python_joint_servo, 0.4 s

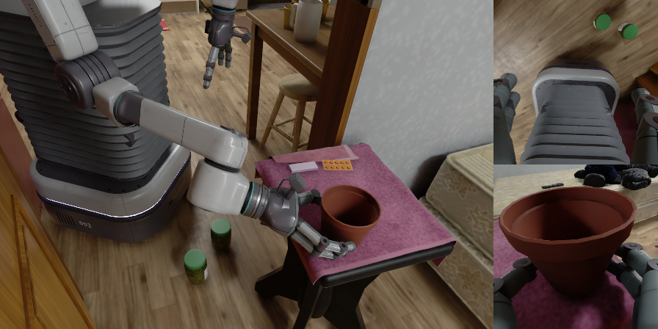R joints 32 1 21 84 50 -38 33, 784 -408 561, 94 17 -31, 18 -98 0, 70, tips 0 -47 146, 12 43 147, -12 38 147. L joints 47 20 -66 126 43 -115 173, 404 13 614, -13 0 -99, 0 -100 0, 126, tips 0 75 145, 12 -74 147, -12 -74 147. Torso joints 85. Camera 706 -813 1012, -18 74 -64, 96 27 5
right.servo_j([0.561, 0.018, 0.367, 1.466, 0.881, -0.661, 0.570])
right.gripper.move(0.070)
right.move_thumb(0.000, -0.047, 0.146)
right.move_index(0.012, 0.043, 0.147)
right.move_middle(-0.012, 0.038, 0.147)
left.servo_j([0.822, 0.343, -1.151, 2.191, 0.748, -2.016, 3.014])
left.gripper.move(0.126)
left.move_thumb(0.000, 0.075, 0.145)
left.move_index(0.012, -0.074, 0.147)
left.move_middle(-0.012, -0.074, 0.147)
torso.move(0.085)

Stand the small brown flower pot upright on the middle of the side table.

right.servo_j([0.557, 0.014, 0.367, 1.476, 0.873, -0.664, 0.577])
right.gripper.move(0.051)
right.move_thumb(0.000, -0.032, 0.144)
right.move_index(0.012, 0.031, 0.146)
right.move_middle(-0.012, 0.027, 0.145)
